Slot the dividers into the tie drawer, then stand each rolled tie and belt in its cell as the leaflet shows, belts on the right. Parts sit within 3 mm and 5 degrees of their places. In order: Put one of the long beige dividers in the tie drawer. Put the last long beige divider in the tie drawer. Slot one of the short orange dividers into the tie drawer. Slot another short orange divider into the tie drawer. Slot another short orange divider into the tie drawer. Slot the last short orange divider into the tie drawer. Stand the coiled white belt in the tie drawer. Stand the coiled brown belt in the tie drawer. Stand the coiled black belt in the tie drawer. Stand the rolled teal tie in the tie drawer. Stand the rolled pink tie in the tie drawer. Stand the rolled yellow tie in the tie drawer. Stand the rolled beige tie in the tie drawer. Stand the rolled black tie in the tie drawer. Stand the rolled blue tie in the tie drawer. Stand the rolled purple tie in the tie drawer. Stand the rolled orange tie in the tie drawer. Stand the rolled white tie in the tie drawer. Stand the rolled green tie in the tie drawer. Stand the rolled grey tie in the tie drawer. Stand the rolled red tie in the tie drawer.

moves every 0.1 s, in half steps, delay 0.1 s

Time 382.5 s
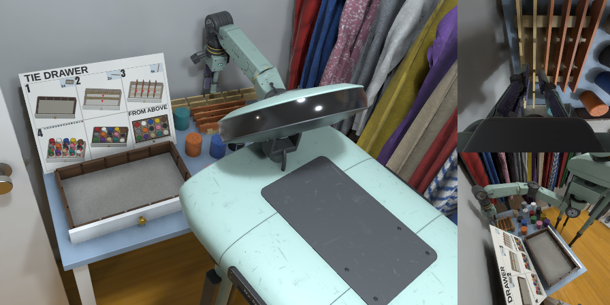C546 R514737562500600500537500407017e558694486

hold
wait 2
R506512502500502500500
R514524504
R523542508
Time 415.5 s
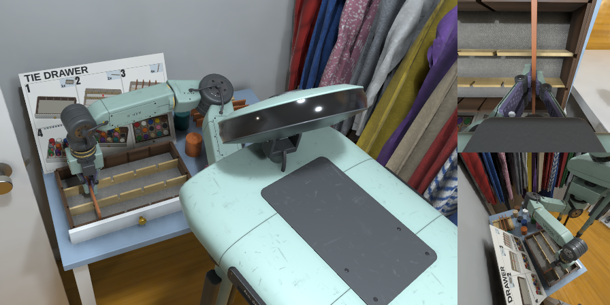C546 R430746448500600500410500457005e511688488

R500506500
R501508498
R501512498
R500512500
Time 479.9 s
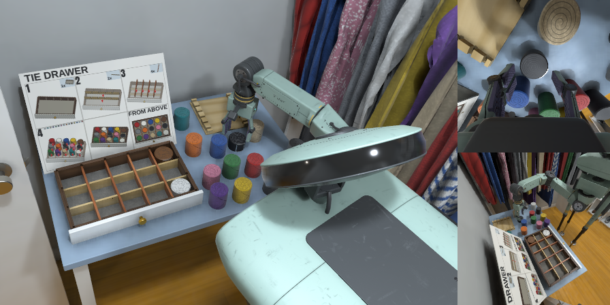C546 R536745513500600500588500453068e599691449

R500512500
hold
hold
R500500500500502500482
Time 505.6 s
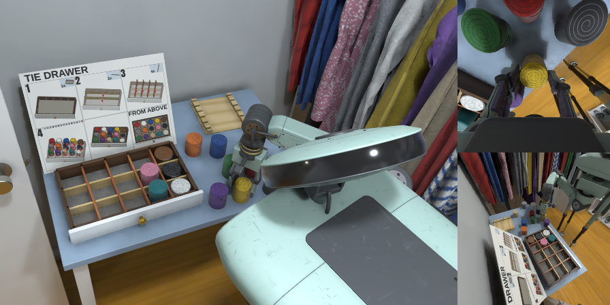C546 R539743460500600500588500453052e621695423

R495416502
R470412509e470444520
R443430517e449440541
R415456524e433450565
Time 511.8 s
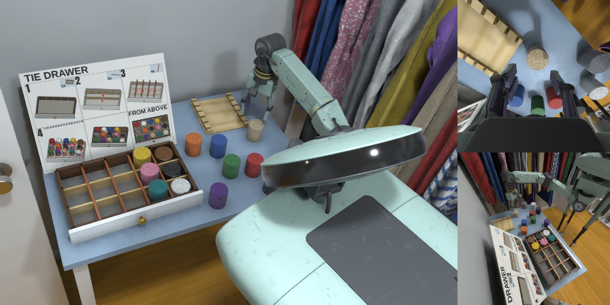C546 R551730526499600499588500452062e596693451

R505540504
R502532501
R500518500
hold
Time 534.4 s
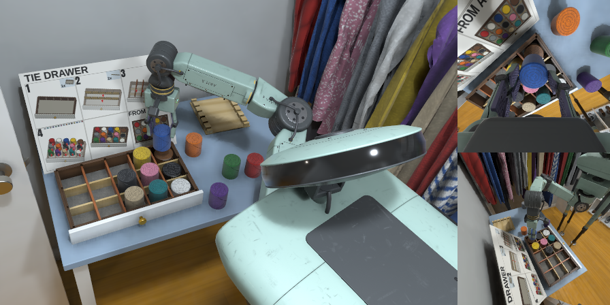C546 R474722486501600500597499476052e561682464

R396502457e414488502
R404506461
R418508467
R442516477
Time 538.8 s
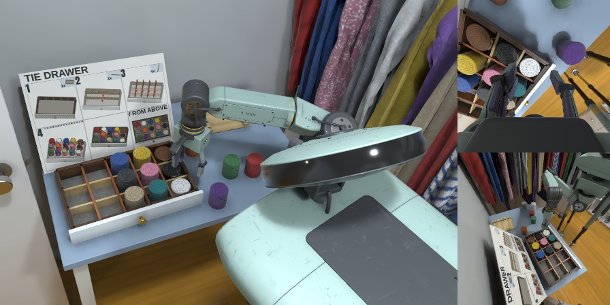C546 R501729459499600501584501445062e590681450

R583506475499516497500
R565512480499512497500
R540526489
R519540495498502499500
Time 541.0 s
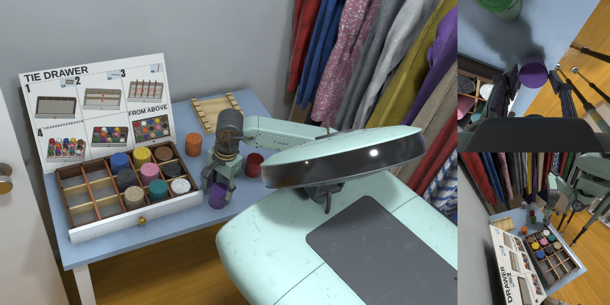C546 R521744453500600500576500435054e610691438

hold
hold
hold
hold
R500486500
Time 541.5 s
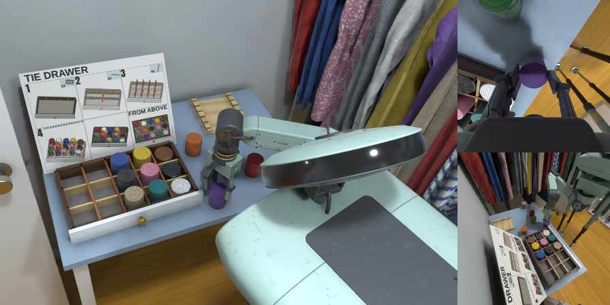C546 R521744453500600500576500435052e610691438

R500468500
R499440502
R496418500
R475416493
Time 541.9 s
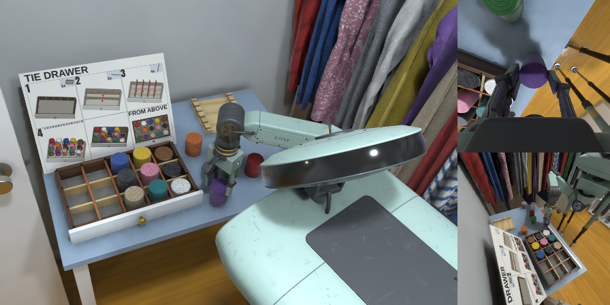C546 R521737453500600500576500435052e609689437

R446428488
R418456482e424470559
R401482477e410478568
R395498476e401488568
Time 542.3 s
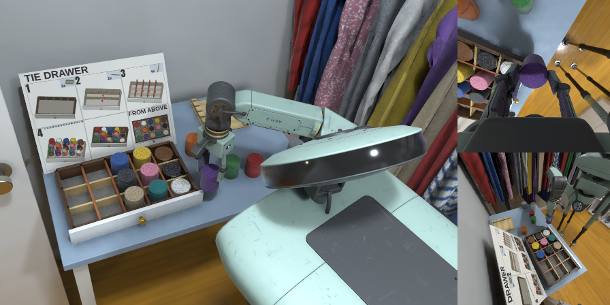C546 R511722451500600500576500435053e599680443

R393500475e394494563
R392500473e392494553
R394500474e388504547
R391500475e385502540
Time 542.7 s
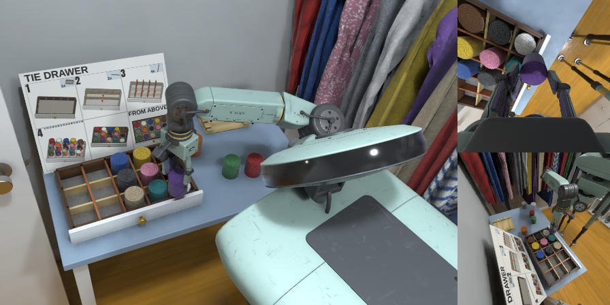C546 R488722446501600500576499435053e576677456

R390500477e382508532
R393500475e382514525
R397504475e390508511
R403506478
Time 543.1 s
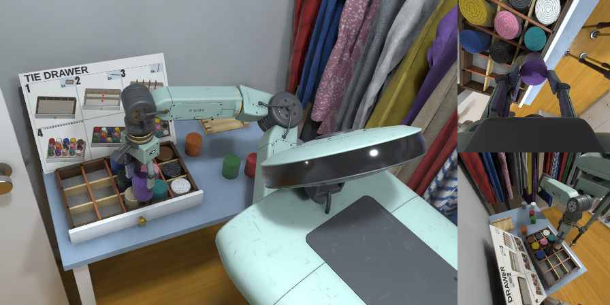C546 R465722440501600500576499435052e550679464

R415510481
R444516489
R469518495
R487512499
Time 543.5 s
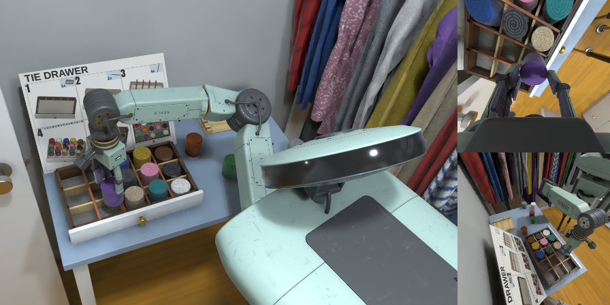C546 R447724436501600500576499435052e532678463

hold
hold
hold
R500512500
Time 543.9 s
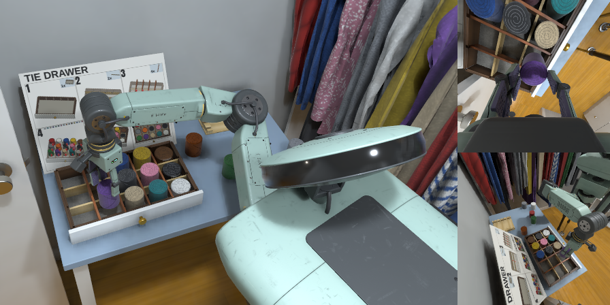C546 R446725436500600500576500435052e531679463

R500524500
R500542500
R502556501
R502560501
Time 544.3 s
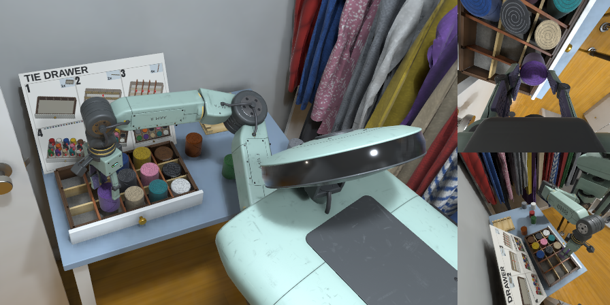C546 R446731435500600500576500435052e531681464

R500552500
R500538500
R500522500
R498520499
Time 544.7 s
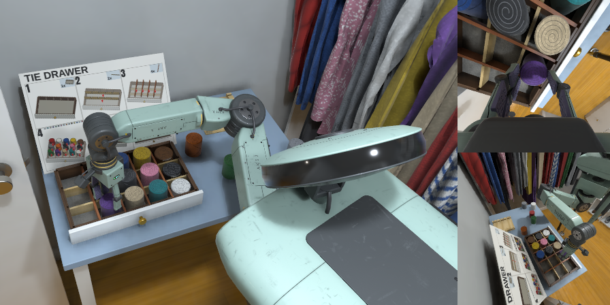C546 R446741436500600500576500435052e531685466

hold
hold
R498512499
R496506498
R497500497
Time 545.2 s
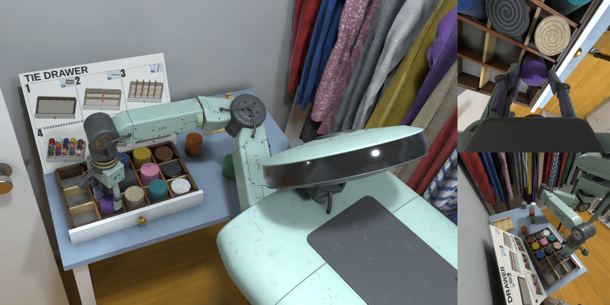C546 R446741436500600500576500435052e531685466

R497496497
hold
R500496500
hold
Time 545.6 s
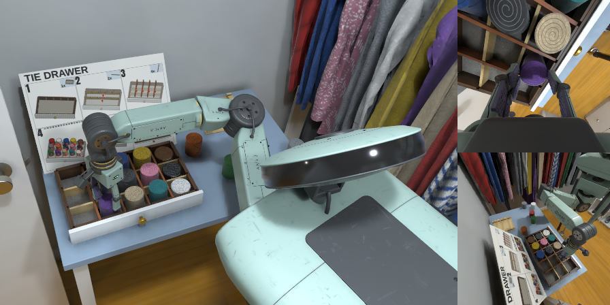C546 R446740435500600500576500435052e531685465

hold
R500502500
R501504503
hold
hold
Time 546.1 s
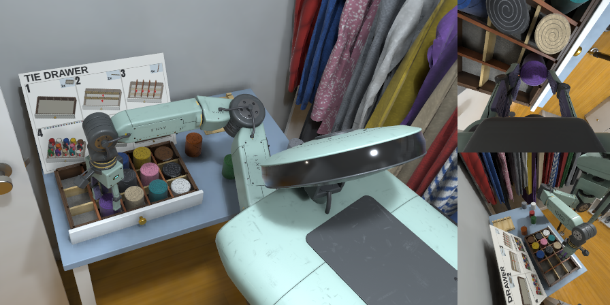C546 R446740435500600500576500435052e531685466

hold
R500502500500500500514
R500502500500500500505
hold
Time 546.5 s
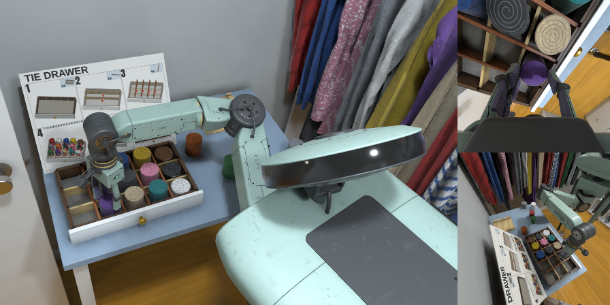C546 R446741436500600500576500435053e531685466

hold
hold
hold
R503488503
R510476511500498500505
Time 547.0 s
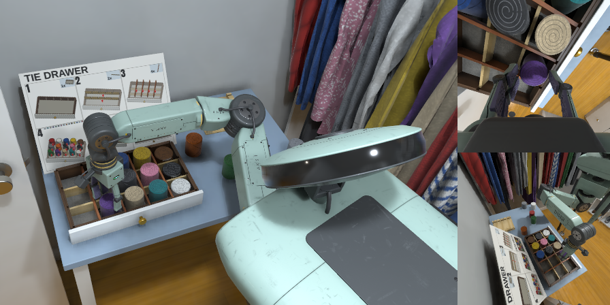C546 R446741436500600500576500435057e531685466

R529474534
R546480559500496500500
R560486574500494500500
R563496577500492500500
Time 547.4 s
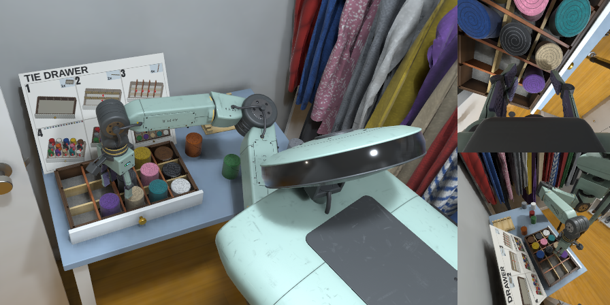C546 R453735445500600500578500437062e538685466

R566500583501492498500
R568500584501494498500
R565500581500494500500
R566500583500492500500
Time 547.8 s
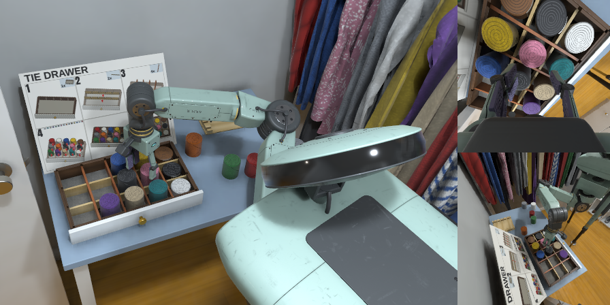C546 R467735462500600500581500442062e555688467

R565500582501492498500
R565500581501494498500
R565500581503494499500
R565500581503494499500
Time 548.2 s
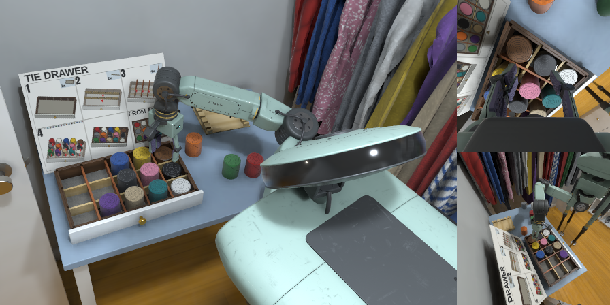C546 R482735480500600500584500446062e568693466

R565502581500492500500e538484482
R564504580500492500500e535478480
R556504568e524496489
R542508553501496498500
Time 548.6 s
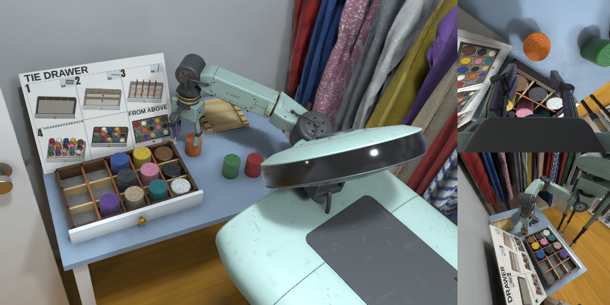C546 R496736497500600500587500451062e577692462

R528514536
R515518520
R506512507502500501500
hold
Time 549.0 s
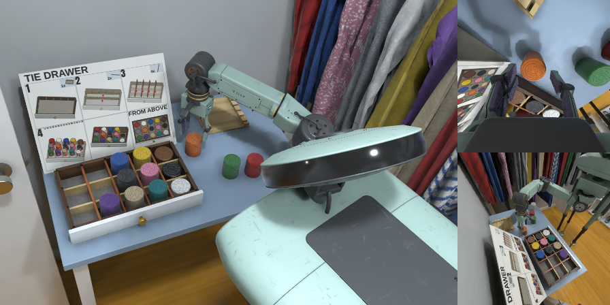C546 R501739504500600500588500452062e579694462

R500500500
hold
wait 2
R500512500
R497522501500498500500
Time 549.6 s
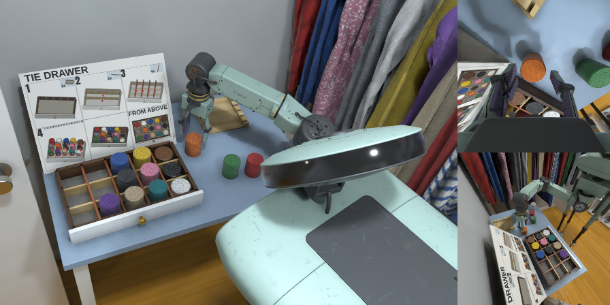C546 R501739504500600500588500452062e579694462

R499528502
R499524502
R500514500
R498506499
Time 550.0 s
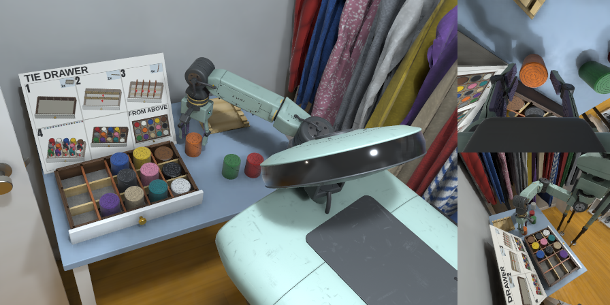C546 R501744504500600500588500453062e580697462

hold
R500500500500500500482
hold
hold
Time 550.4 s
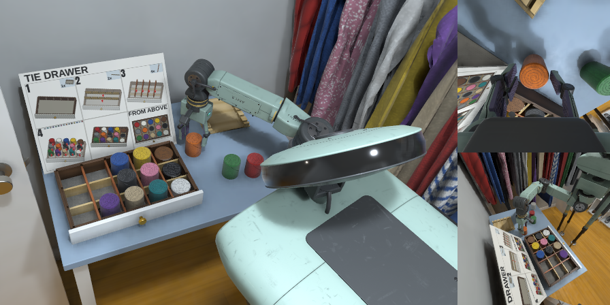C546 R501745504500600500588500453060e580697462

hold
hold
hold
hold
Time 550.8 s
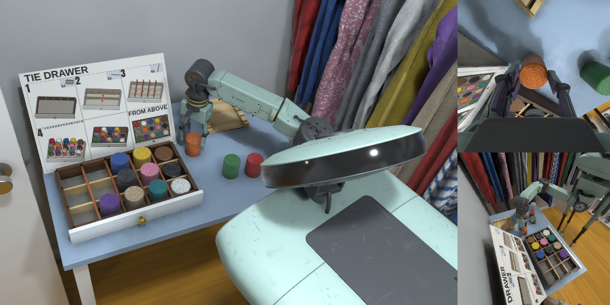C546 R501744504500600500588500453052e580697462

hold
R500486500
R500466500
R500434500
R497412497
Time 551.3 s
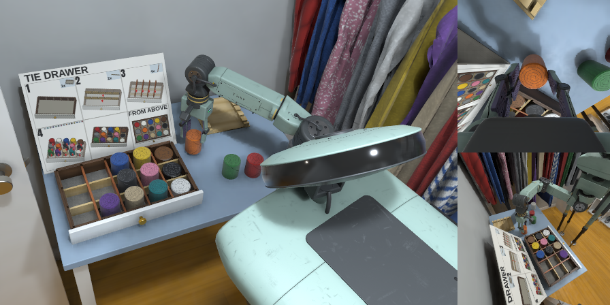C546 R501739504500600500588500453052e580695462

R475414478
R450428459
R431460442
R416484431
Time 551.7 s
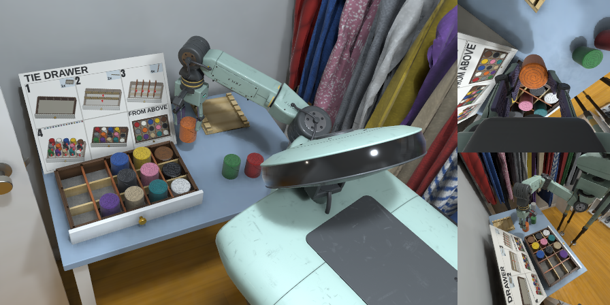C546 R494723498500600500588500453052e574687461

R414498428
R414500428
R414500426
R413500425
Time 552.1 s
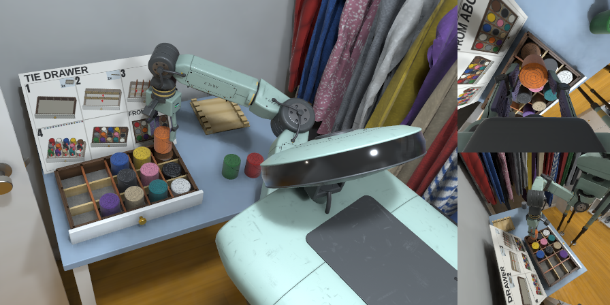C546 R475722483500600500588500453052e563683463

R414500428
R413500425
R414500426
R415502429
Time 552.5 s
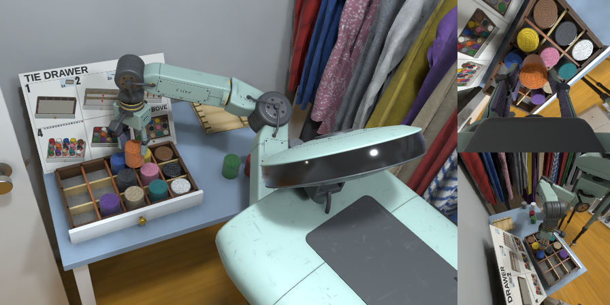C546 R457722467500600500588500453052e547680464

R420504433
R430508441
R450514459
R473520477
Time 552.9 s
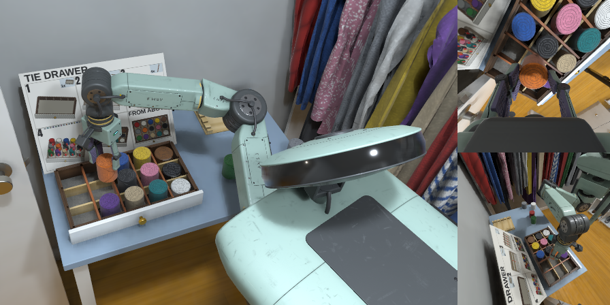C546 R440723453500600500588500453052e530678463

R491514492
hold
hold
hold
hold
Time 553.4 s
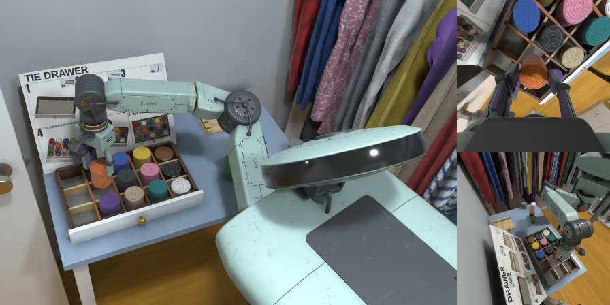C546 R438726451500600500588500453052e527679462

hold
hold
R499500502
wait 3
R500510500
R500522500
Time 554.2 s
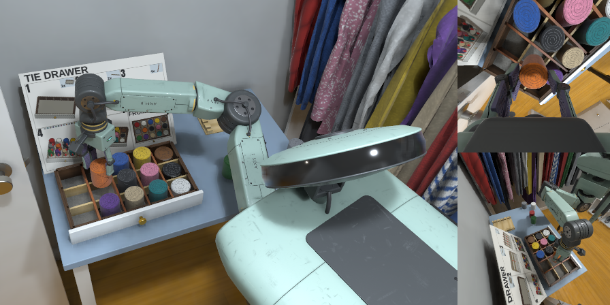C546 R438726452500600500588500453052e527680463

R500542500e504510506
R500556500
R501560498
R501554498
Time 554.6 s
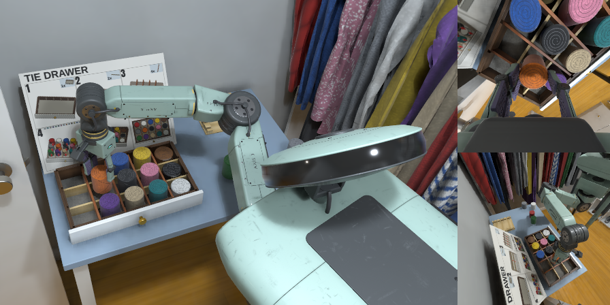C546 R438734452500600500588500453052e527682464

R500538500
R500522500
hold
R500502500
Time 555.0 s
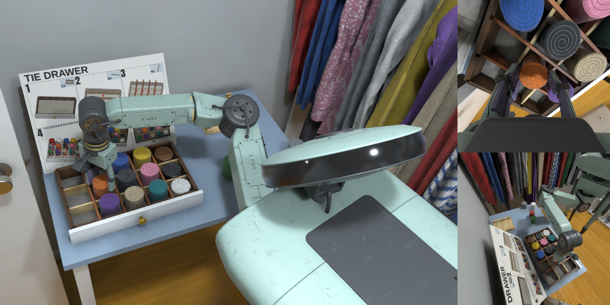C546 R438743451500600500588500453052e527686465

hold
hold
R500500500500500500515
R500500500500500500505
hold
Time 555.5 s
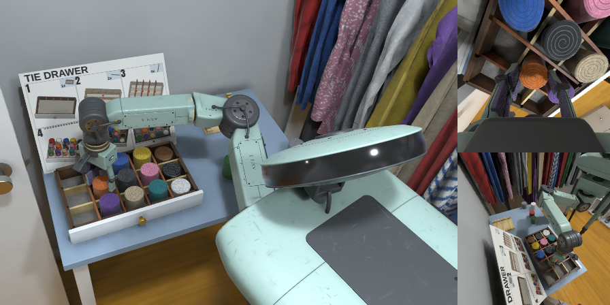C546 R438743451500600500588500453054e528686465

hold
hold
hold
R500484500
R502466501
